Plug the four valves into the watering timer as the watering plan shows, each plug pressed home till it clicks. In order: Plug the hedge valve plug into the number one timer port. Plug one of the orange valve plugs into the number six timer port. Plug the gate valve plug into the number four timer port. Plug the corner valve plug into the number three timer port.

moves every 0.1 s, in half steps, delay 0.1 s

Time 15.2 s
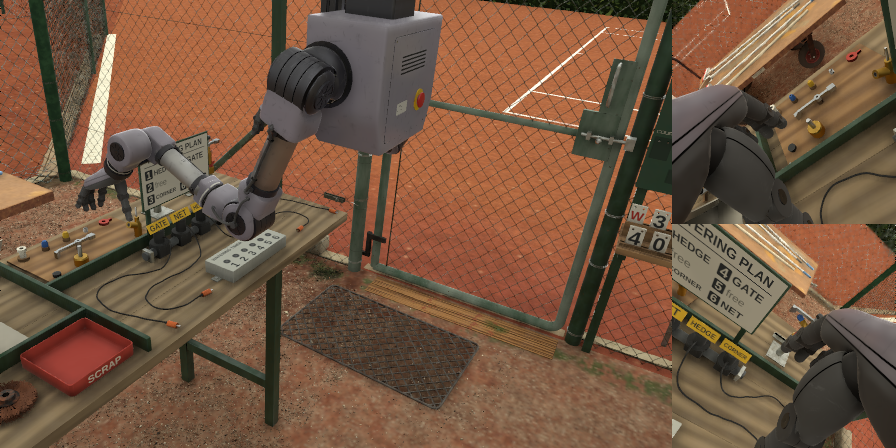C527 R460637662500600501413499549096t515488623i526605624m505606625r484606622l460602603e551628655 L371660565500600500587500450096t515512623i526395624m505394625r484394622l460398603e463638527

hold
B496502502
B487506507
B474511514
B462517520
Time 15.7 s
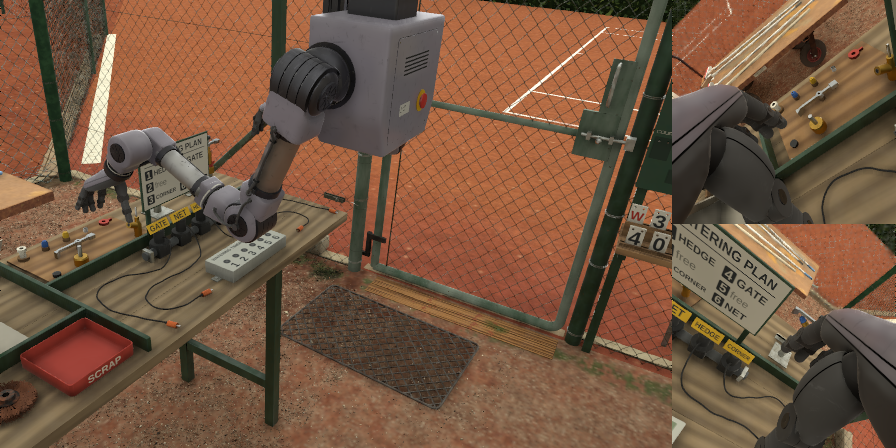C527 R460636658500600501412499548096t515488623i526605624m505606625r484606622l460602603e552628653 L372660561500600500587500451096t515512623i526395624m505394625r484394622l460398603e464638524

B453521525
B446524528
B443525530
B443525530
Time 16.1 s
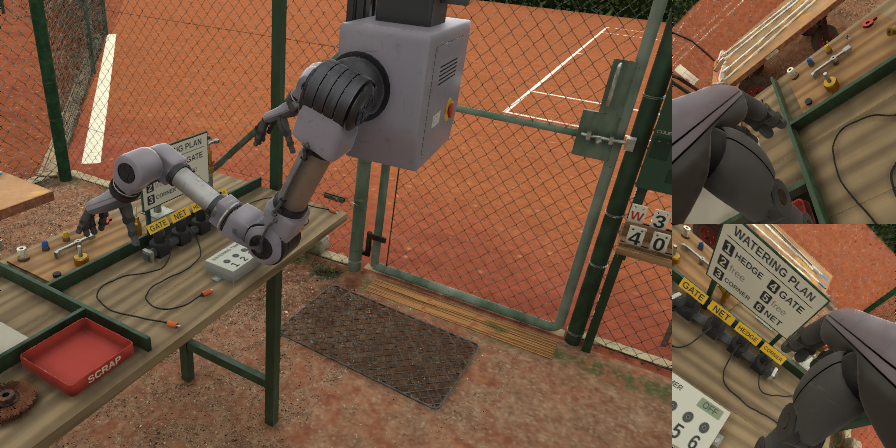C527 R466637635500600500409500541096t515488623i526605624m505606625r484606622l460602603e557628639 L386660531500600500591500458096t515512623i526395624m505394625r484394622l460398603e479638503

B446523529
B453520525
B463516520
B476511513
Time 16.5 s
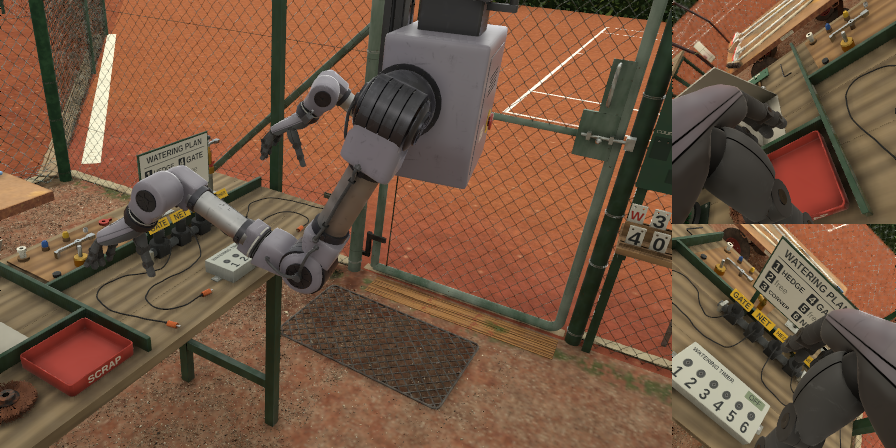C527 R474637611500600500406500534096t515488623i526605624m505606625r484606622l460602603e565628621 L403661500500600500594500466096t515512623i526395624m505394625r484394622l460398603e498638480

B490505506
hold
hold
hold
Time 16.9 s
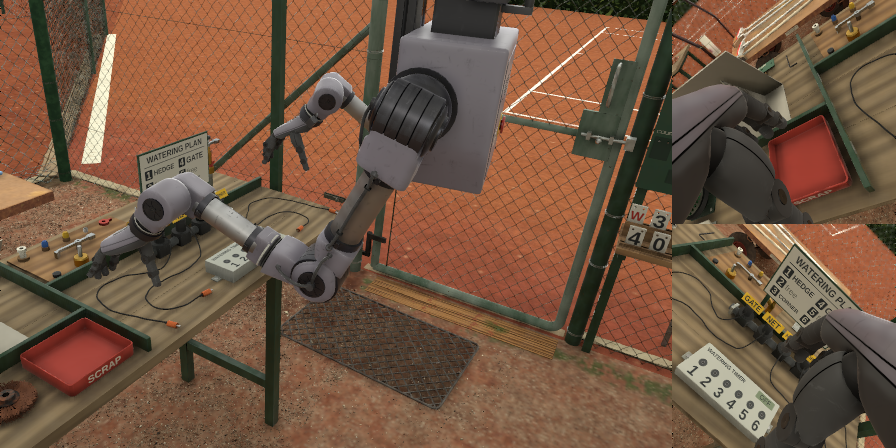C527 R476637606500600501405499532096t515488623i526605624m505606625r484606622l460602603e567628616 L406660495500600500594500467096t515512623i526395624m505394625r484394622l460398603e504639473

hold
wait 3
Rr500495501
Rr502472499l503485506
Rr505440477l510454501
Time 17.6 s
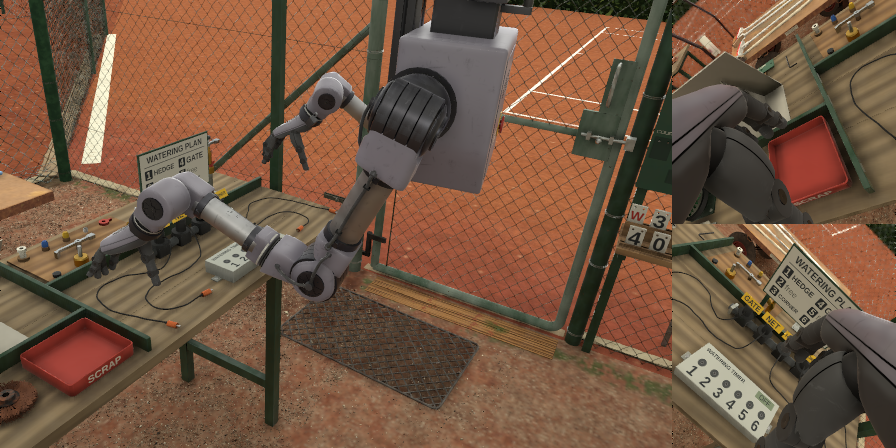C527 R476637606500600500405499532096t515488623i526605624m505606625r484605622l460602603e567628617 L406660495500600500594500467096t515512623i526395624m505394625r484394622l460398603e504638474

Rr504441451l513437477
Rr502465451l509453453
Rr500491466l503480458
Rl500498478
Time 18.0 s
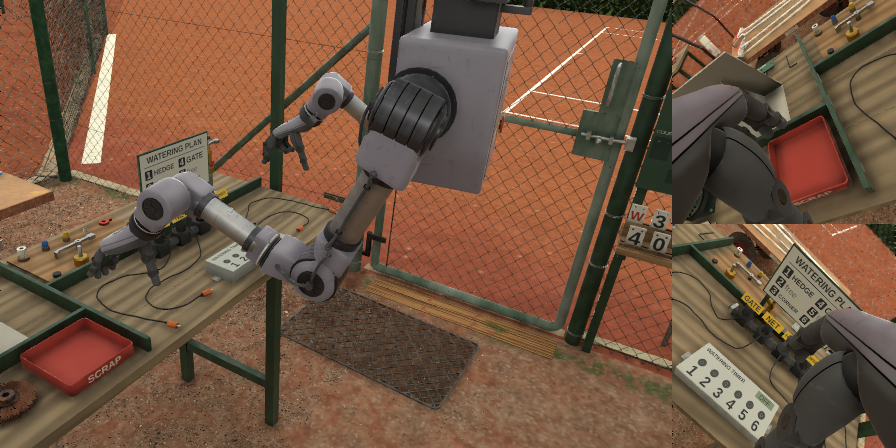C527 R476637606500600500405499532096t515488623i526605624m505606625r489540580l473539584e567628617 L406660495500600500594500467096t515512623i526395624m505394625r484394622l460398603e504638474

Rr500500494l500499494
Rl500500496
Rr500500499 Lr500505501
Lr502528499l503515506
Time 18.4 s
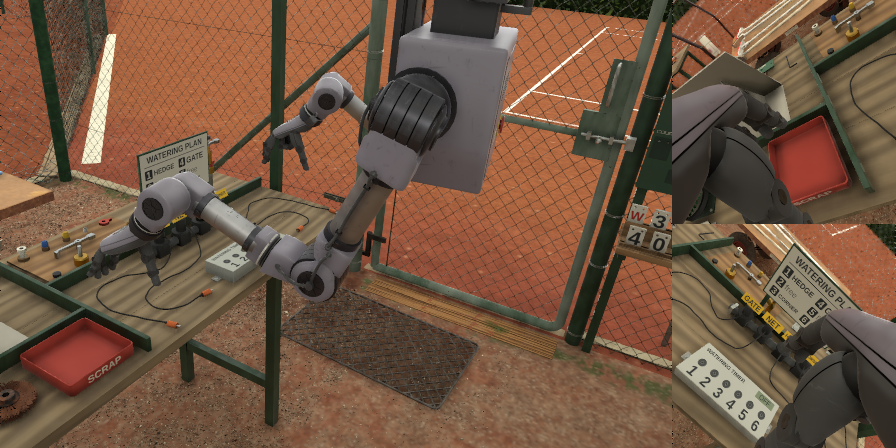C527 R476637606500600500405499532096t515488623i526605624m505606625r489540566l473536561e567628617 L406660495500600500594500467096t515512623i526395624m505394625r484394622l460398603e504638474

Lr505560477l510546501
Lr504559452l513563477
Lr502535451l509547453
Lr500509466l503520458
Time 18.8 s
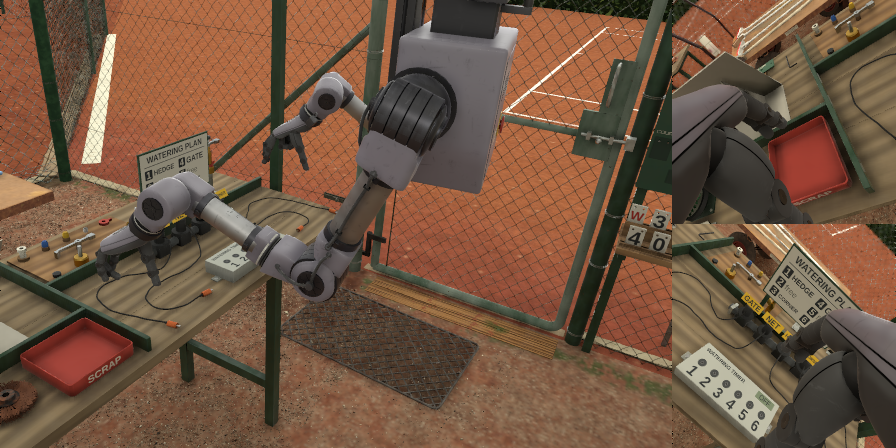C527 R476637606500600500405499532096t515488623i526605624m505606625r489540566l473537559e567628617 L406660495500600500594500467096t515512623i526395624m505394625r489451601l470443605e504638474

Lr500501487l500502478
Lr500501494l500501494
Rt500503501i500498501m500497500 L498498490t500498501i500502501m500503500l500500496
Rt500506501i499494501m500494500 L490494464502498502500t500494501i499506501m500506500
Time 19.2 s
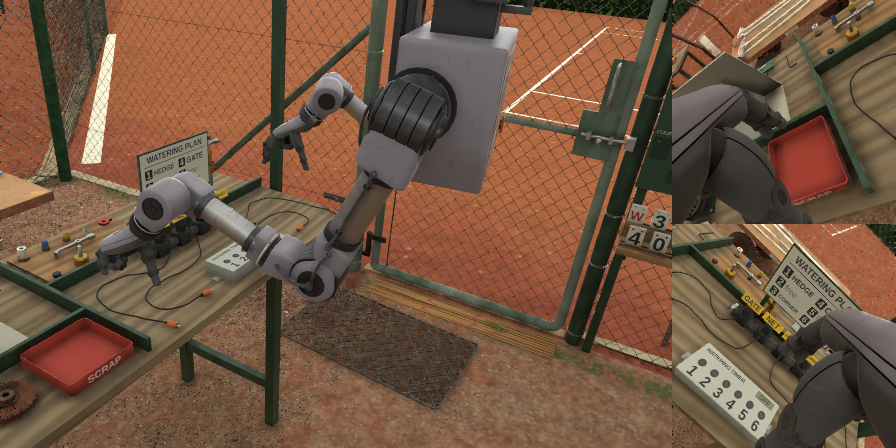C527 R476637606500600500405499532096t515488623i526605624m505606625r489540566l473537559e567628617 L406660495500600500594500467096t515512623i526395624m505394625r489460568l473463562e504638474

Rt500509501i499491501m500491500 L483486435504496504500t500491501i499509501m500509500
Rt500510501i499490500m500489500 L480476413504496504500t500490501i499510500m500511500
Rt500510500i499490500m500489500 L480468401504496504500t500489500i499510500m500511500
Rt500511500i499490500m500489500 L482460403504496502500t500489500i499510500m500511500
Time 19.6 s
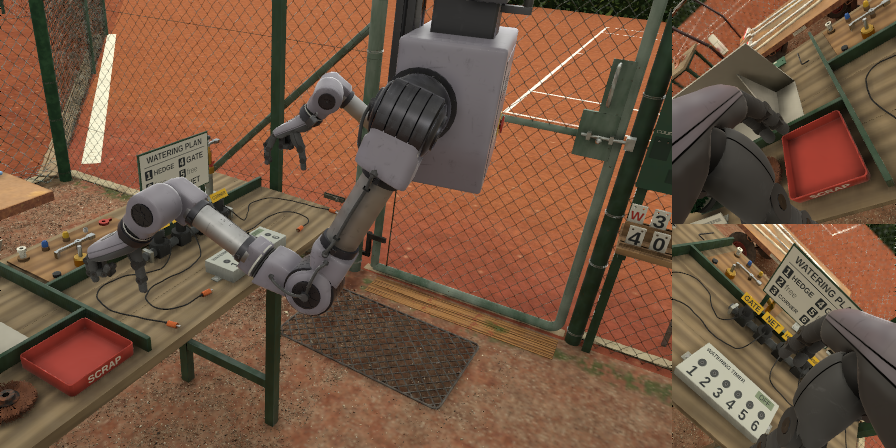C527 R476637606500600500405499532085t515497624i525596626m505597625r489540566l473537559e567628617 L403658483498600502595503469085t515503624i525404626m505403625r489460566l473463559e501639460

Rt500511500i499489500m500489500 L488454408502498502500t500489500i499511500m500511500
Rt500511500i499489500m500489500 L492450416502500502500t500489500i499511500m500511500
Rt500511500i499489500m500489500 L497446422t500489500i499511500m500511500
Rt500510500i499489500m500489500 L501442432502502498500t500489500i499511500m500511500
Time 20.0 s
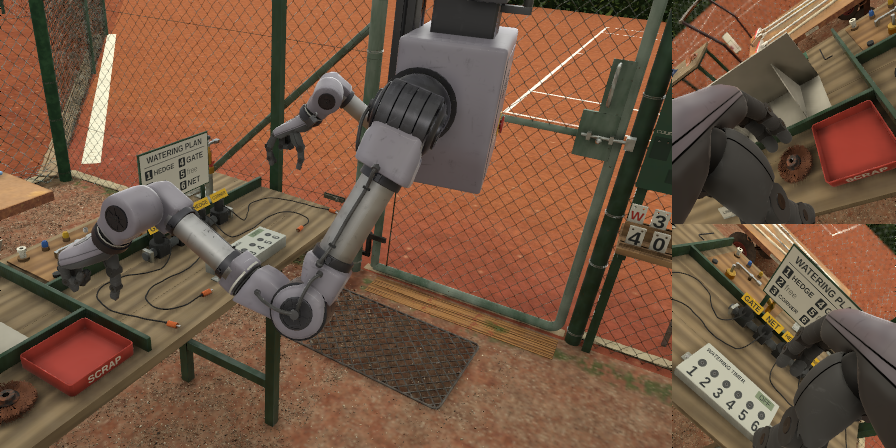C527 R476637606500600500405499532059t515510625i524583626m505583625r489540566l473537559e567628617 L400648463496600504595505471058t515490624i524417626m505417625r489460566l473463559e498633435

Rt500510500i500495500m500495500 L507440438500502496500t500490500i500505500m500505500
Rt500503500i500495500m500495500 L511438441500504496500t500498500i500505500m500505500
Rt500503500i500497500m500496500 L514444453500504496500t500497500i500503500m500504500
Rm500498500 L515454467498502494500m500502500
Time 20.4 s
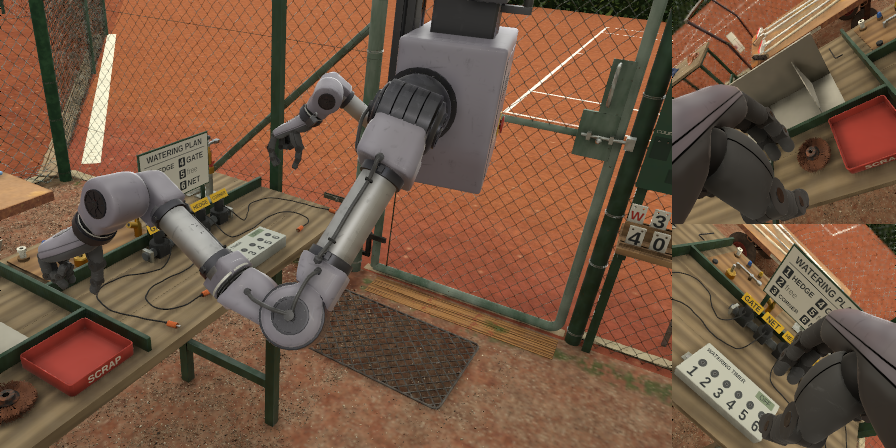C527 R476637606500600500405499532038t515521625i523573626m505574625r489540566l473537559e567628617 L402636450498600504595503469038t515479625i523427626m505426625r489460566l473463559e496620413

Rt501514497i499492498m500494498r500500498l500501499 L511470481t501485497i499508498m500507498r500499498l500499498
Rt500502500i500499500m500499500r500500499l500501500 L504486492500502498500t500499500i500501500m500501500r500499500l500499500
Ri500501500r500500501 Lt500501500i500499500
Rr500500501l500500501 L500500500r500500501l500500501
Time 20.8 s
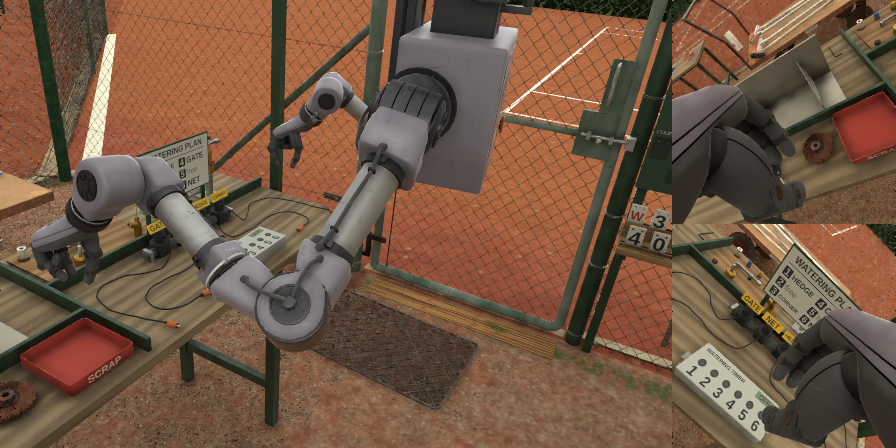C527 R476637606500600500405499532025t516528623i522567625m505569624r489540565l473538559e567628617 L404629445501600503595500468024t516471623i522433625m505432624r489460565l473462558e496611403

hold
hold
R500500496498500500500
R498502490492502502500
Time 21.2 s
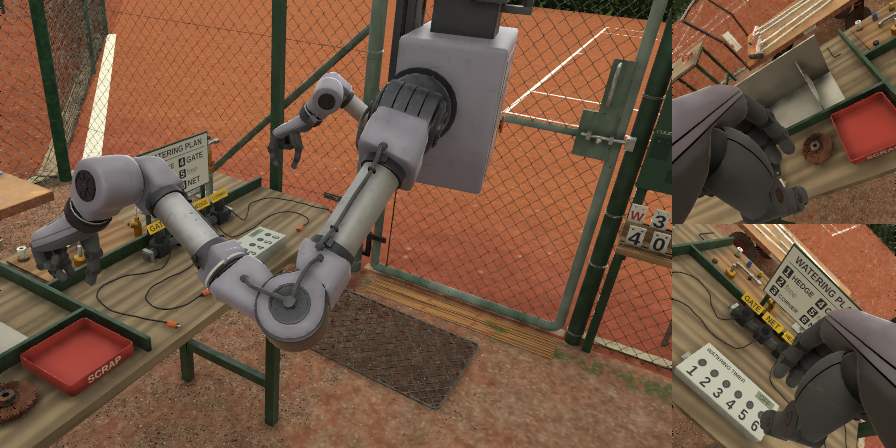C527 R476637606500600500405499532032t515523625i523571625m505570625r489540566l473538560e567628617 L404629445501600503594500467032t515477624i523429625m505430625r489460566l473462559e496610403

R495502484486504505500
R495502476478506507500
R493500468470508509500
R492500460462512512500
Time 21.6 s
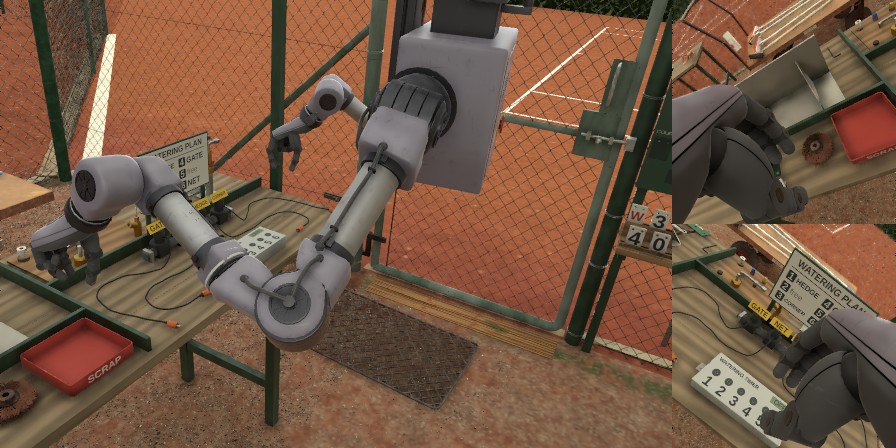C527 R475637601496599488407500536032t515523625i523571625m505570625r489540566l473538560e568629616 L404629445501600503594500467032t515477624i523429625m505430625r489460566l473462559e496610403

R492496454456514512500
R492492450448516510500
R492484448440520511500
R492476448430524509500
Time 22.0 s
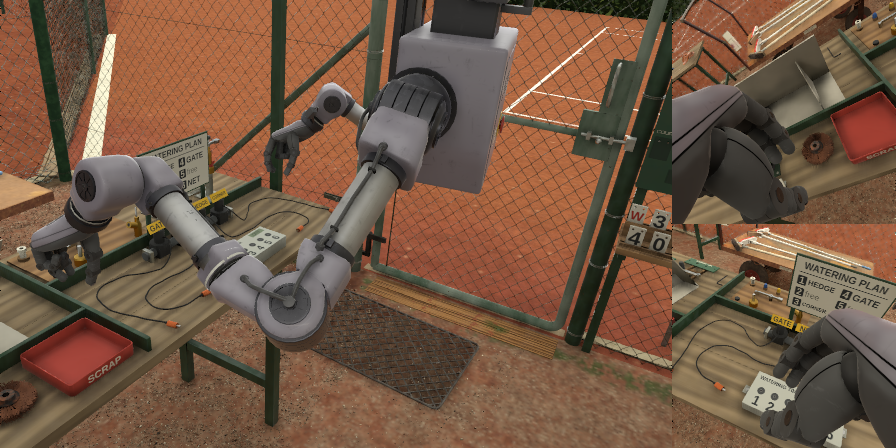C527 R472635590485589456411507545032t515523625i523571625m505570625r489540566l473538560e572629616 L404629445501600503594500467032t515477624i523429625m505430625r489460566l473462559e496611403

R494470452422528505500
R492460458414532502500
R491452470408534498500
R491444484400536494500
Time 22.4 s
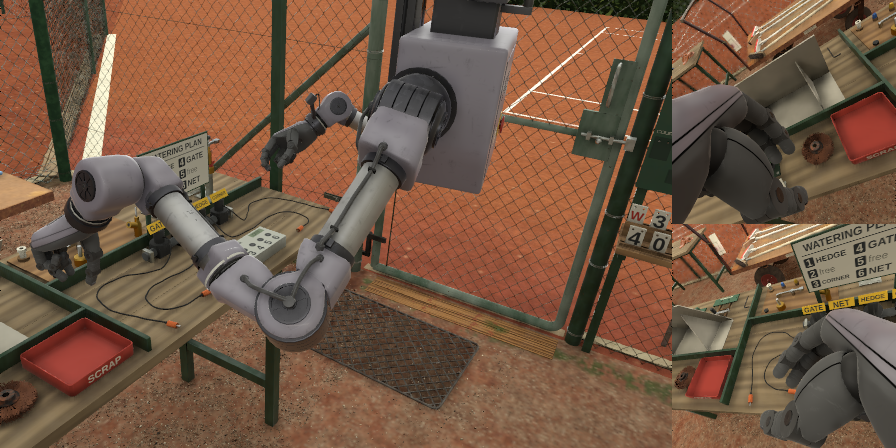C527 R470626579468550420421533552032t515523625i523571625m505570625r489540566l473538560e577629615 L404629445501600503594500467032t515477624i523429625m505430625r489460566l473462559e496610403

R490440502389540489500
R487436527381542485500
R482438553375544482500
R482442583369546480500
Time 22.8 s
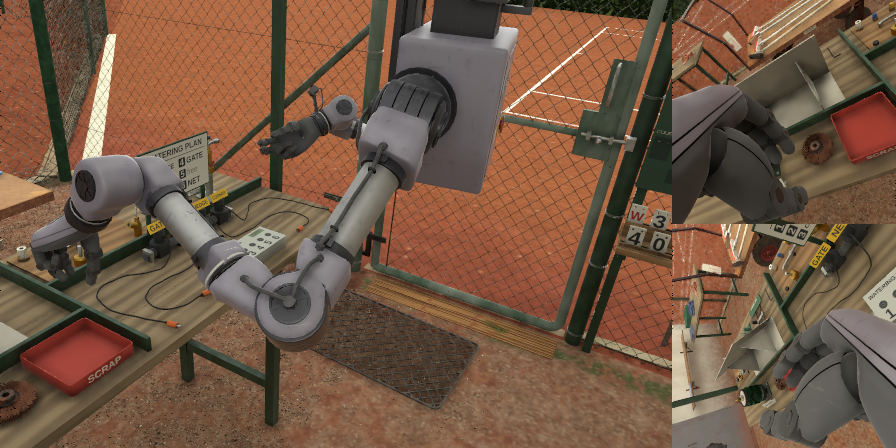C527 R467610582444483419439575526032t515523625i523571625m505570625r489540566l473538560e584629614 L404629445501600503594500467032t515477624i523429625m505430625r489460566l473462559e496610403

R483452615361548480500
R484464643357550482500
R487480661361550488500
R492496671370550494500
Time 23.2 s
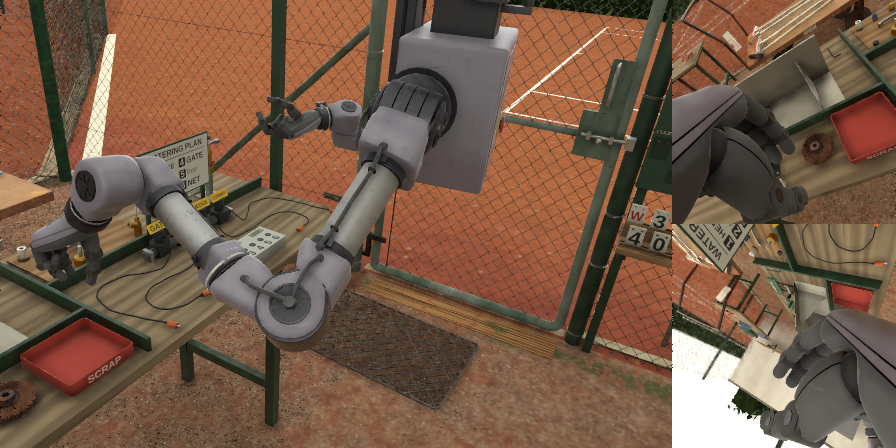C527 R462599610420441486449578463032t515523625i523571625m505570625r489540566l473538560e590627614 L404629445501600504594500467032t515477624i523429625m505430625r489460566l473462559e496610403

R500512674374550496500
R508526670382548499500
R513540660388548501500
R519554647390548501500
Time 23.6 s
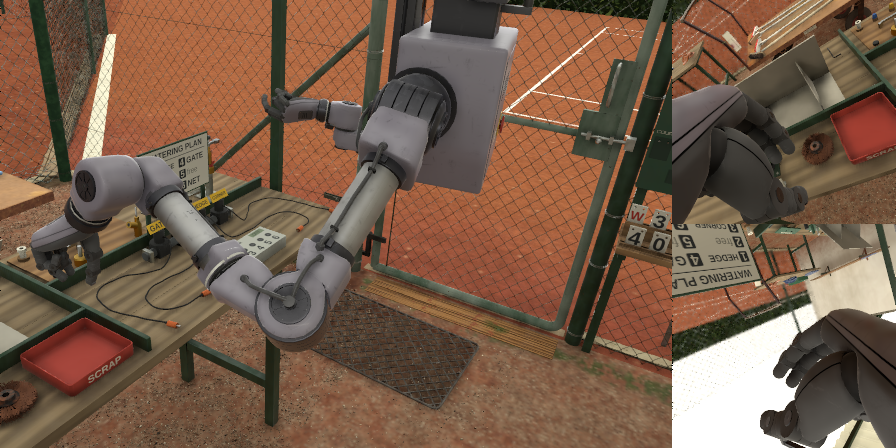C527 R463604649427466560432529433032t515523625i523571625m505570625r489540566l473538560e591625617 L404629445501600504594500467032t515477624i523429625m505430625r489460566l473462559e496610403

R524564627396546501500
R529574605400544500500
R530584583402544498500
R531582559408542496500
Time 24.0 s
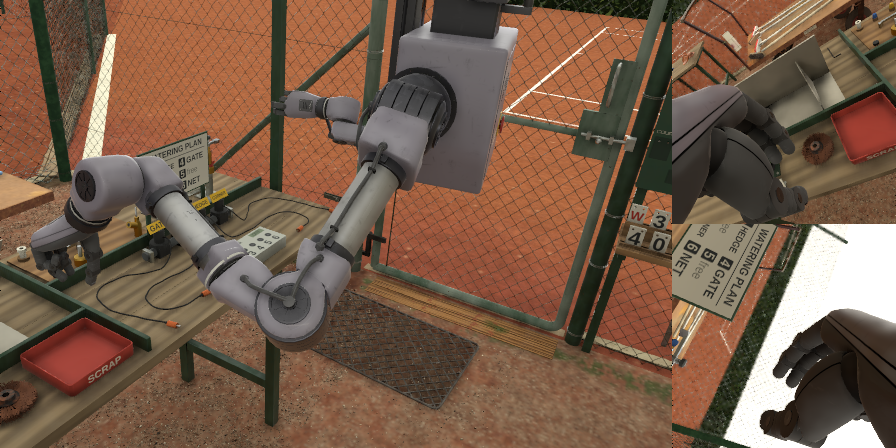C527 R469621675452524584413484454032t515523625i523571625m505570625r489540566l473538560e589623620 L404629445501600503594500467032t515477624i523429625m505430625r489460566l473462559e496610403

R530582541410540496500
R531580523418538496500
R530574507424534493500
R528564495430530491500
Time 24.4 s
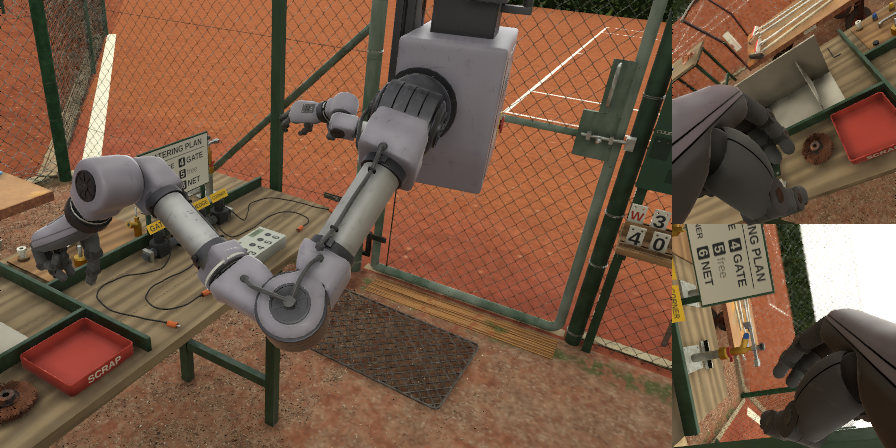C527 R477640682475574562405470497032t515523625i523571625m505570625r489540566l473538560e587621624 L404629445501600503594500467032t515477624i523429625m505430625r489460566l473462559e496611403

R525554487436528491500
R523548481444526491500
R521540477450522490500
R517530475456518490500
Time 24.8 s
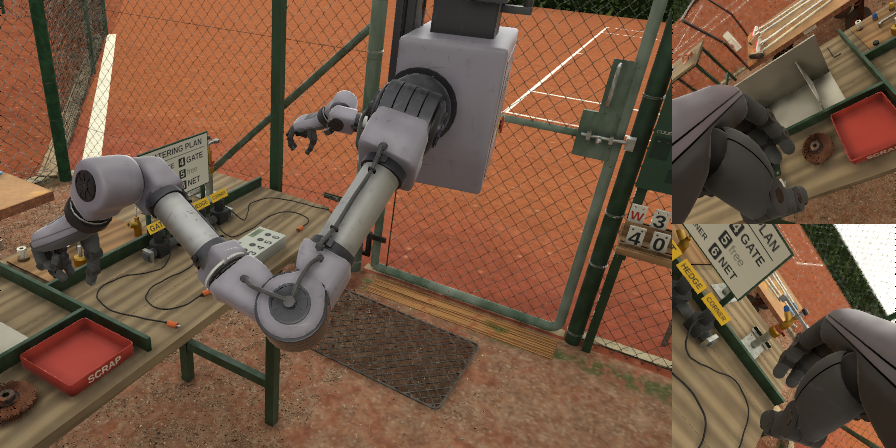C527 R483653677489596526406482527032t515523625i523571625m505570625r489540566l473538560e585618626 L404629445501600503594500467032t515477624i523429625m505430625r489460566l473462559e496611403

R515522477464516492500
R513518479472512491500
R511512483478508493500
R506506490486506497500
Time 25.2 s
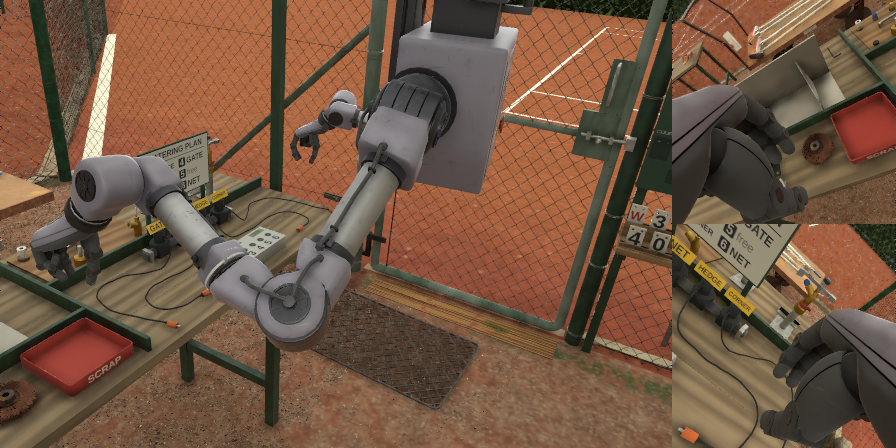C527 R486658672497600502408497540032t515523625i523571625m505570625r489540566l473538560e584617628 L404629445501600503594500467032t515477624i523429625m505430625r489460566l473462559e496611403

R504504496492504498500
hold
hold
hold
hold
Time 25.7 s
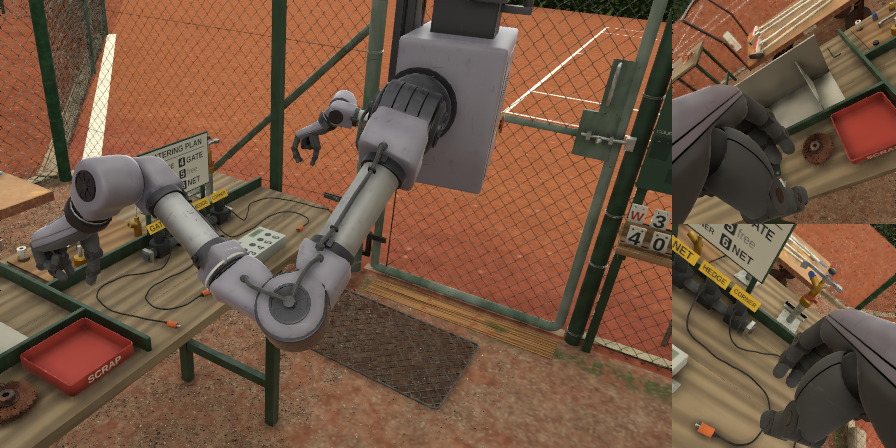C527 R487659670498600497409500542032t515523625i523571625m505570625r489540566l473538560e584616629 L404629445501600503594500467032t515477624i523429625m505430625r489460566l473462559e496611403

hold
R500506500e498508500 L500506500e500508502
R500516500e498518500 L500516500e500518502
R500528498e500528500 L500528500e500530500
R500536500e500538500 L500538500e500538500
R500546500e498546498 L500546500e500546502
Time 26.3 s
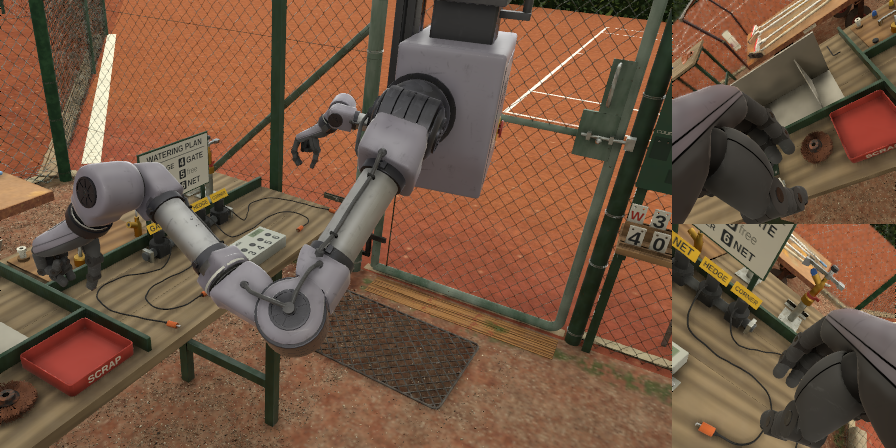C527 R487662670498600497409500542032t515523625i523571625m505570625r489540566l473538560e584620628 L404632445501600503594500467032t515477624i523429625m505430625r489460566l473462559e496614403

R500556500e496552494 L500554500e502550504
R500554500e498550494 L500554500e504550504
R500546500e498544498 L500546500e502544502
R500538500e500540502 L500540500e500540500
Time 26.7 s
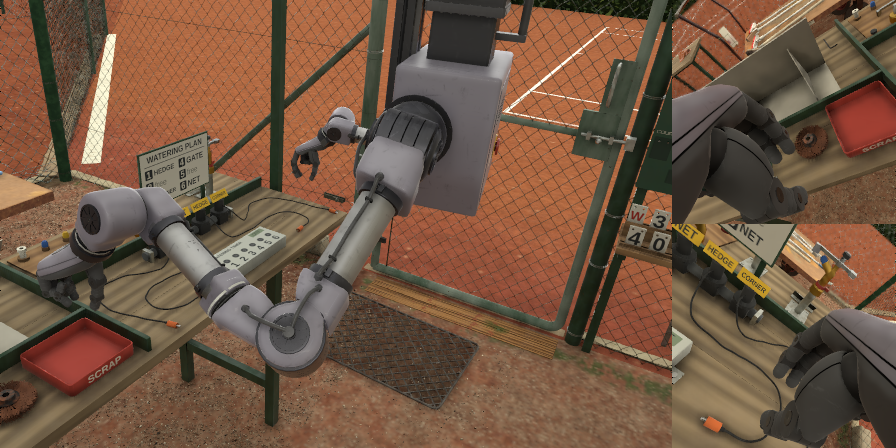C527 R487673670498600497409500542032t515523625i523571625m505570625r489540566l473538560e584630628 L404643445501600503594500467032t515477624i523429625m505430625r489460566l473462559e496624404

R500538500e500540502 L500540500e500540498
R500542500e500544500 L500542500e500542500
R500540500e500542500 L500540500e500542500
R500542500e500542500 L500540500e500542500
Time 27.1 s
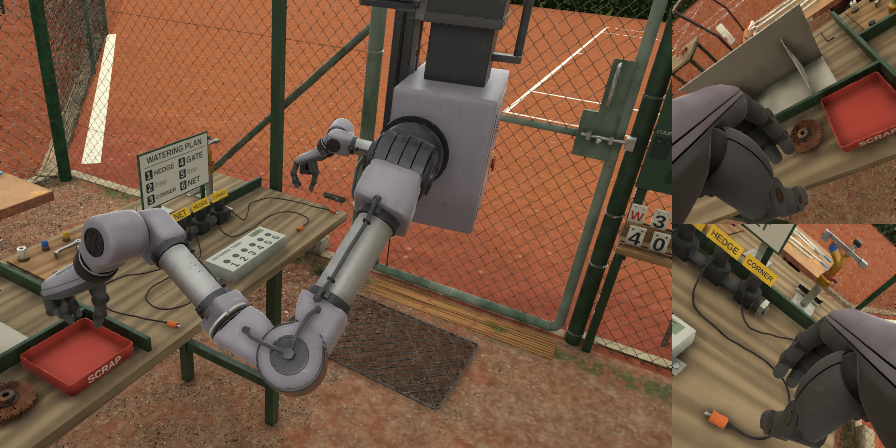C527 R487682670498600497409500542032t515523625i523571625m505570625r489540566l473538560e584639628 L404652445501600503594500467032t515477624i523429625m505430625r489460566l473462559e496633404

R500544500e500542500 L500542500e500542500
R500542500e500542500 L500542500e500542500
R500538500e500540500 L500540500e500540500
R500538500e500540500 L500540500e500540500
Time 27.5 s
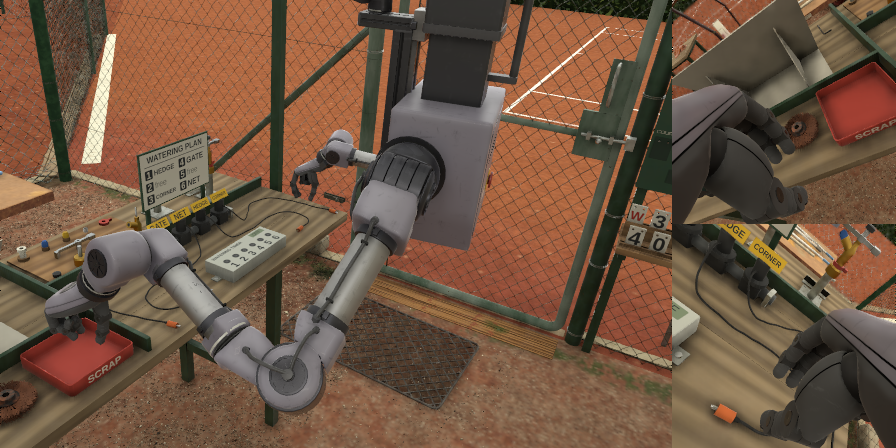C527 R487691670498600497409500542032t515523625i523571625m505570625r489540566l473538560e584648628 L404661445501600503594500467032t515477624i523429625m505430625r489460566l473462559e496642404

R500540500e500542500 L500540500e500540500
R500542500e500542500 L500540500e500542500
R500542500e500542500 L500540500e500542500
R500540500e500542500 L500540500e500542500
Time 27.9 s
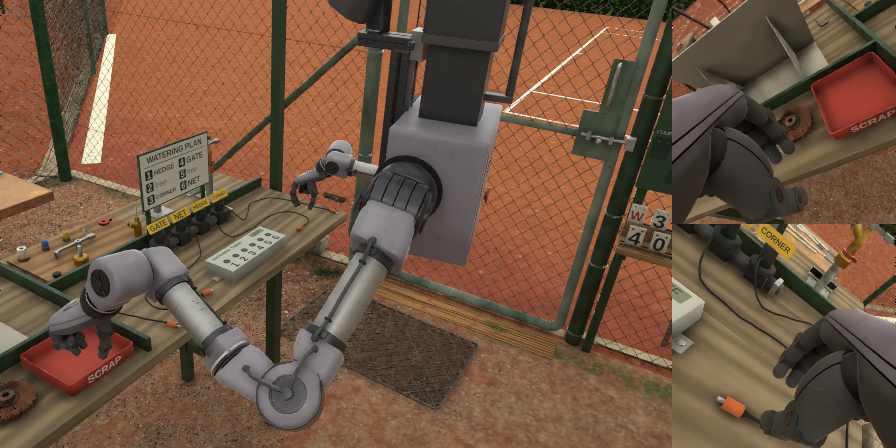C527 R487699670498600497409500542032t515523625i523571625m505570625r489540566l473538560e584656628 L404669445501600503594500467032t515477624i523429625m505430625r489460566l473462559e496650404

R500540500e500542500 L500540500e500542500
R500534500e500538504 L500536500e498538498
R500526500e502532506 L500526500e496532496
R500514500e502518504 L500514500e498518498
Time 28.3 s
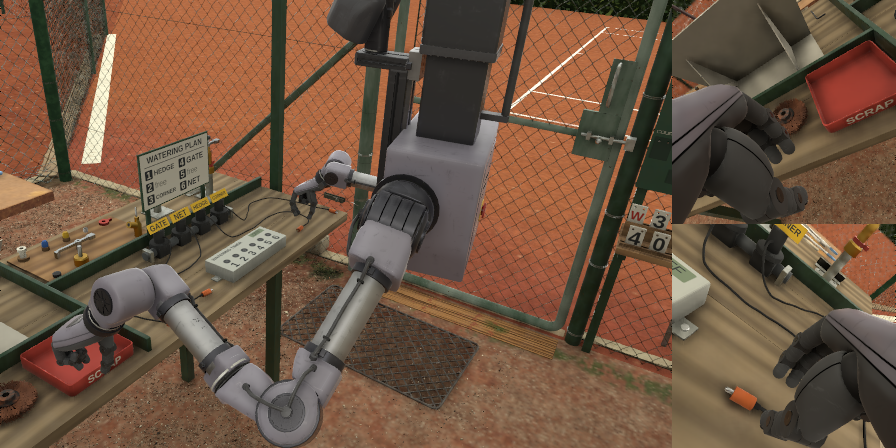C527 R487708670498600497409500542032t515523625i523571625m505570625r489540566l473538560e584665628 L404678445501600503594500467032t515477624i523429625m505430625r489460566l473462559e496659404

hold
R500502500
hold
hold
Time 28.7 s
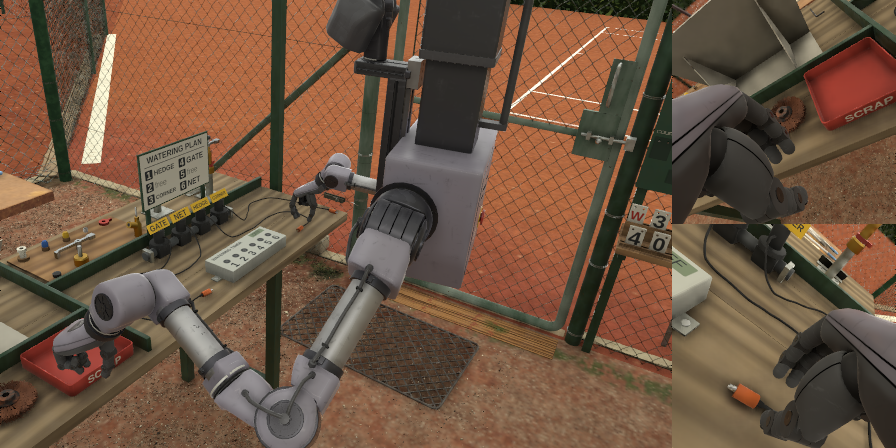C527 R487709670498600497409500542032t515523625i523571625m505570625r489540566l473538560e584667629 L404679445501600503594500467032t515477624i523429625m505430625r489460566l473462559e496661403

hold
R496514492t500505500i500497500m500497500
R493530484500498498500t500507500i500495500m500495500
R493540482m500495500
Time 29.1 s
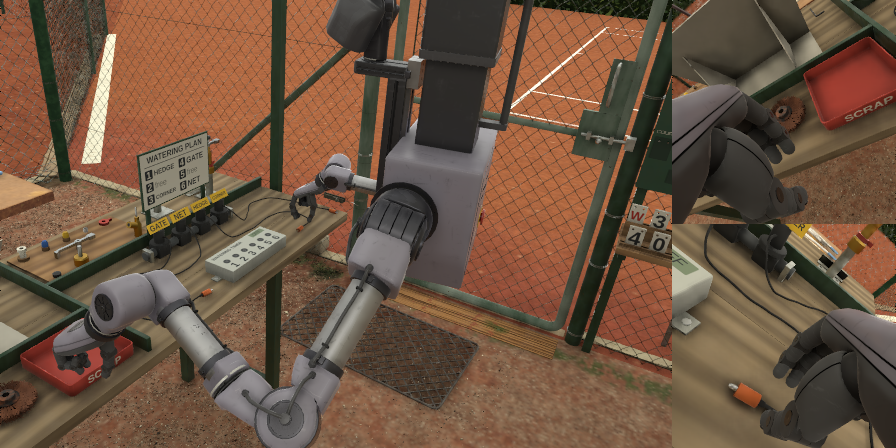C527 R487710670498600497409500542031t515524625i523570625m505570625r489540566l473538560e584668628 L404679445501600503594500467032t515477624i523429625m505430625r489460566l473462559e496661403

R495538488t500505500i500495500m500495500
R498524494t500505500i500495500m500495500
Ri500495500m500495500
Rt500506500i500495500m500495500
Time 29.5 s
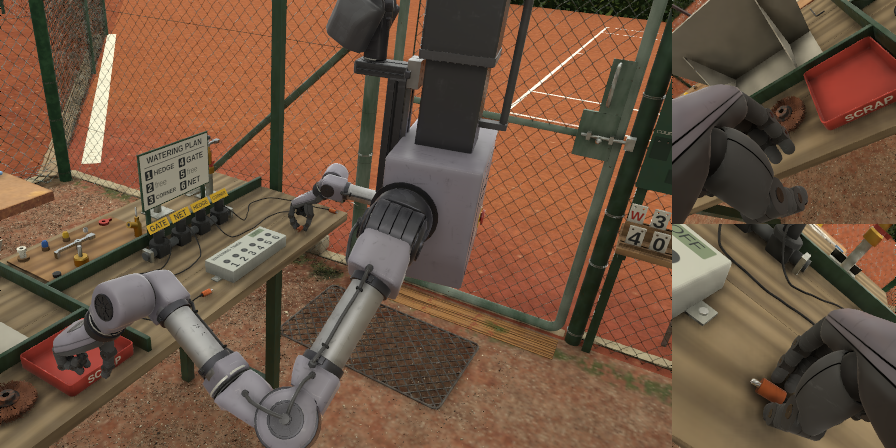C527 R485717667499600497409501542019t515530625i522564625m505563625r489540566l473538560e581673623 L404679445501600503594500467032t515477624i523429625m505430625r489460566l473462559e496661403

Rt500507499i500495500m500495500
Rt500507499i499495500m500495500
R500506500t500504499i500499500m500495500
Rt500504499i500498499m500499500
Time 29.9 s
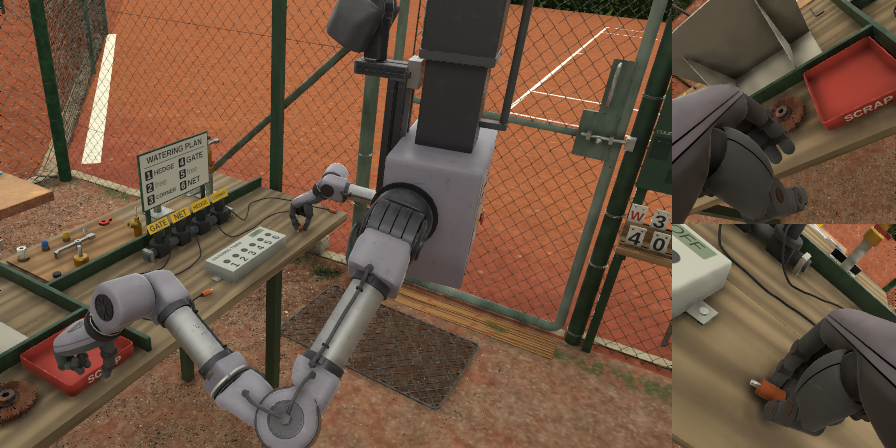C527 R485717667499600497409501541011t515532625i522559626m505558626r489540566l473538560e581673623 L404679445501600503594500467032t515477624i523429625m505430625r489460566l473462559e496661403

Rt501512496i500495498m500497498r500500499l500500499
Rt502520494i499491497m500495497r500500497l500500497
Rt502524491i499489496m500492495
R500502500502498502500r500500497
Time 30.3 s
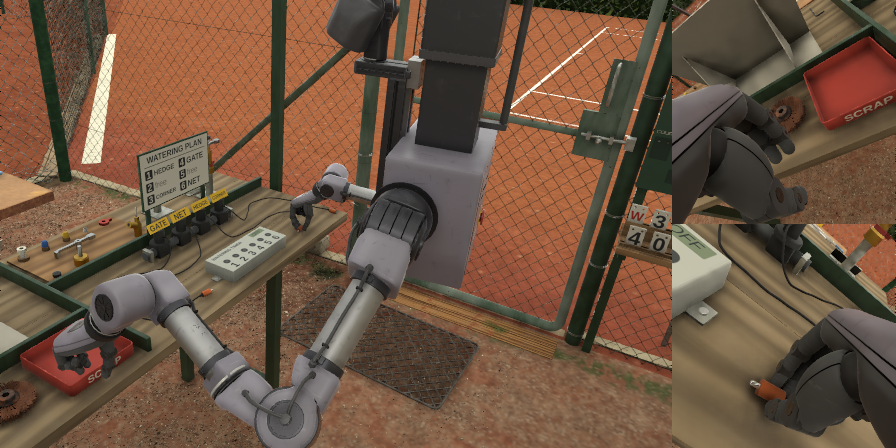C527 R485717667499600497409501541009t515534625i521559625m505556625r489540565l473538559e581673623 L404679445501600503594500467032t515477624i523429625m505430625r489460566l473462559e496661403

R500490498504492502500m500491496r500500497l500500498
R498476492508486504500l500500498
R493458482512478505500t503521492m500491496r500500497l500500498
R487450469516470505500r500500497l500500498
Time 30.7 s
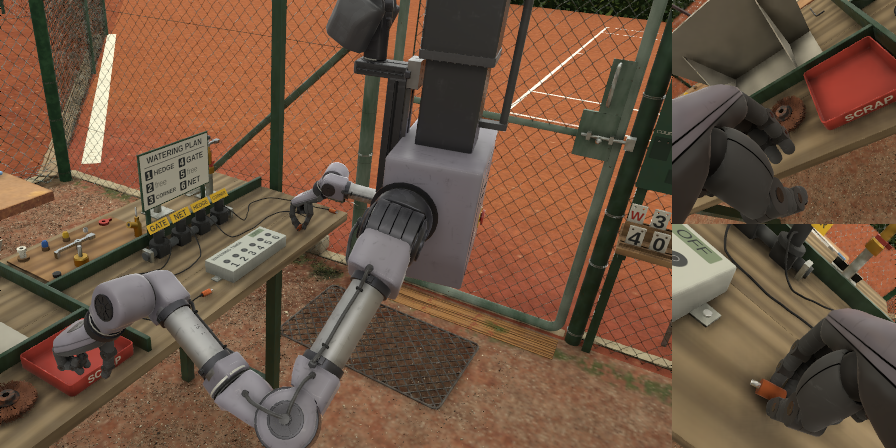C527 R485715667498600500407498537008t514535624i521559626m505557625r489540561l473538556e583672624 L404679445501600503594500467032t515477624i523429625m505430625r489460566l473462559e496661403

R482450461518468507500
R478456453518466507500r500501497l500501498
R476462449518466507500
R474466445518468509500
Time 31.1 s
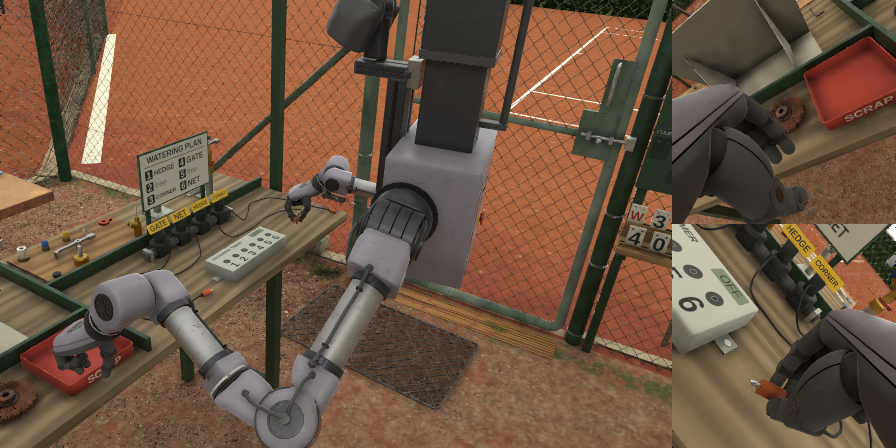C527 R482705659492599512401491514008t514535624i521559626m505557625r488540558l473538554e586670626 L404679445501600503594500467032t515477624i523429625m505430625r489460566l473462559e496661403

R473470443519468511500r500501499l500501498
R475474443519468511500
R473476443518468509500
R473478443519468511500
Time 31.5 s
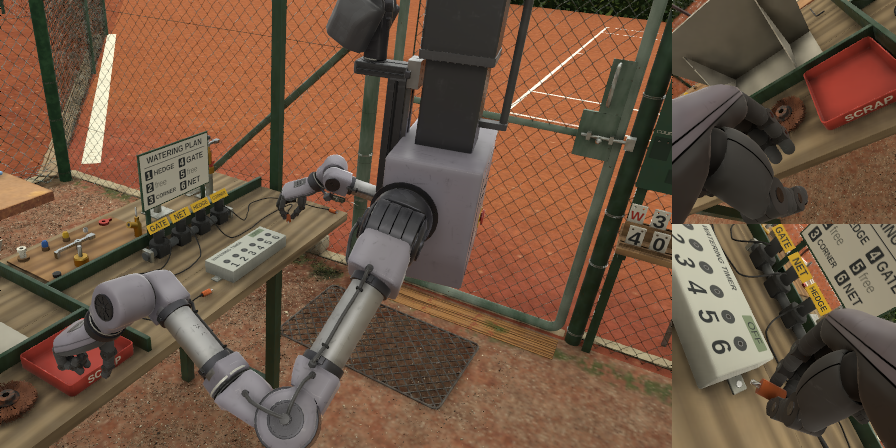C527 R476698648481596522402483488008t514535624i521559626m505557625r488542556l472539551e585674621 L404679445501600503594500467032t515477624i523429625m505430625r489460566l473462559e496661403

R471480443521468511500
R473482441521468513500
R473484443521470513500
R473486443521472513500
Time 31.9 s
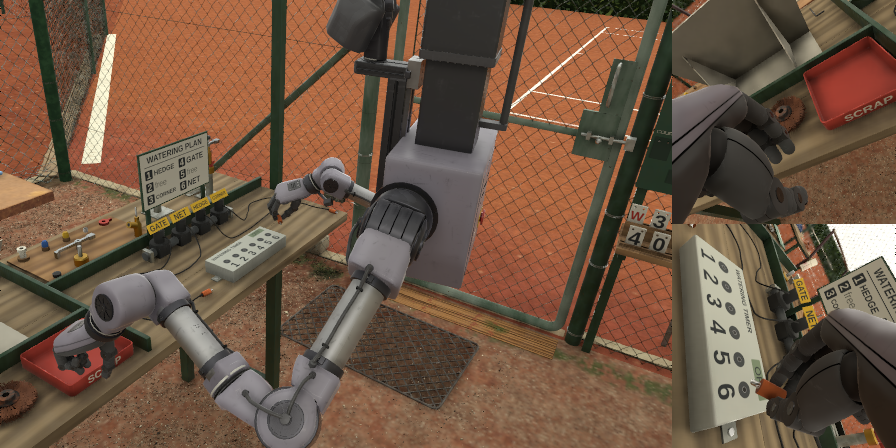C527 R469693636467589531409479463008t514535624i521559626m505557625r488542556l472540551e580681613 L404679445501600503594500467032t515477624i523429625m505430625r489460566l473462559e496661403

R471488443521472513500
R469488441523470515500
R469490441523470515500
R471492441523472515500
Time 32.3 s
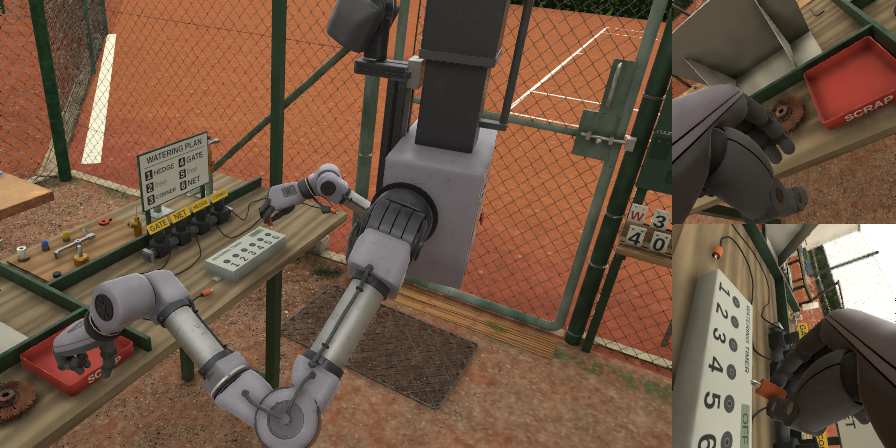C527 R463690624452580536422479442008t514535624i521559626m505557625r488542556l472540551e574688602 L404679445501600503594500467032t515477624i523429625m505430625r489460566l473462559e496661403

R469494441523472515500
R469494441523472515500
R469496443523474517500
R467498443523474517500
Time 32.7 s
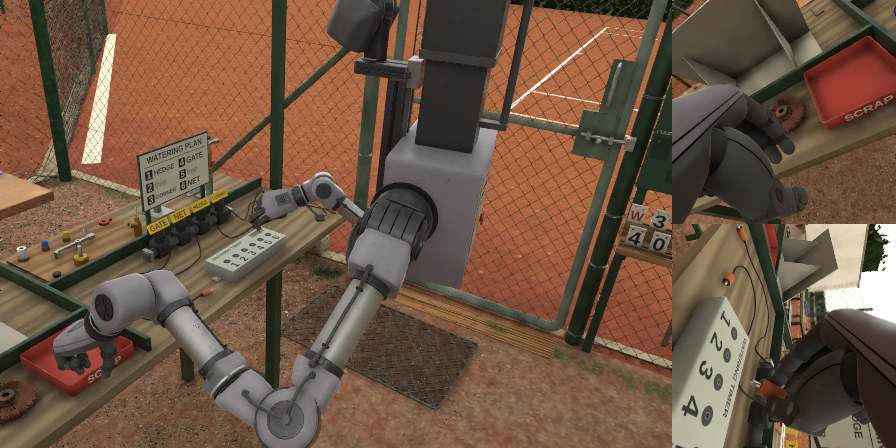C527 R456688612436568537438482424008t514535624i521559626m505557625r488542556l472540551e567693587 L404679445501600503594500467032t515477624i523429625m505430625r489460566l473462559e496661403

R467502443525474517500
R466504445525476517500
R464510448525476517500
R464514454523476517500
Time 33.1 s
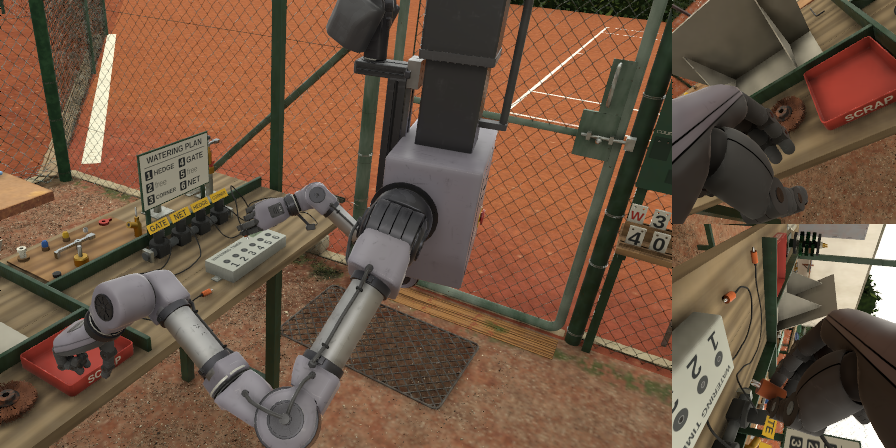C527 R448688600422552534455490411008t514535624i521559626m505557625r488542556l472540551e561695573 L404679445501600503594500467032t515477624i523429625m505430625r489460566l473462559e496661403

R471518469519482515500
R479520485513488511500
R490514494508494506500
hold
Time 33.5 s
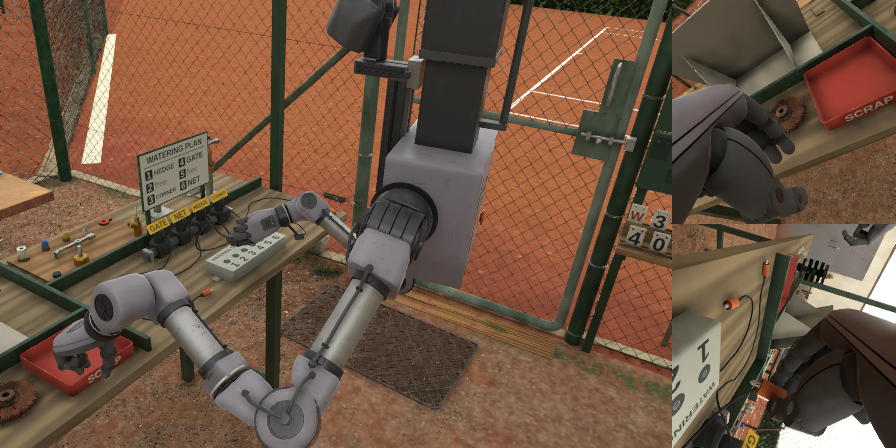C527 R441691592413539529468499405008t514535624i521559626m505557625r488542556l472540551e557695567 L404679445501600503594500467032t515477624i523429625m505430625r489460566l473462559e496661403

hold
hold
hold
hold
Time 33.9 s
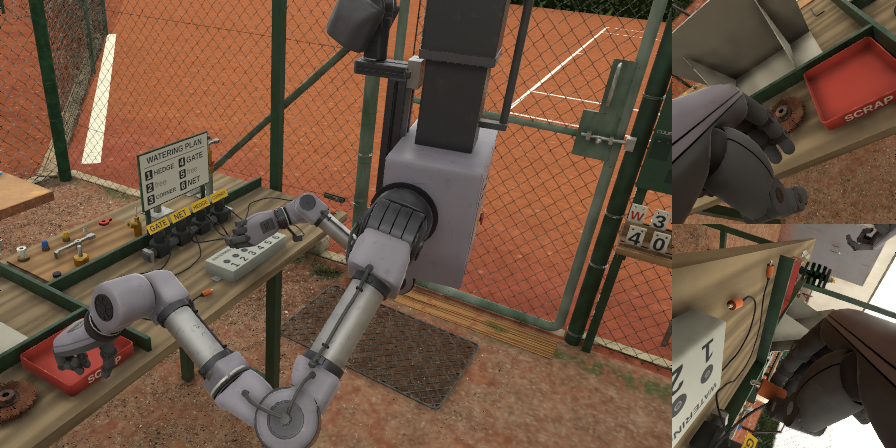C527 R441691592412537529469500405008t514535624i521559626m505557625r488542556l472540551e557695566 L404679445501600503594500467032t515477624i523429625m505430625r489460566l473462559e496661403

hold
hold
hold
hold
R492514502501500514500
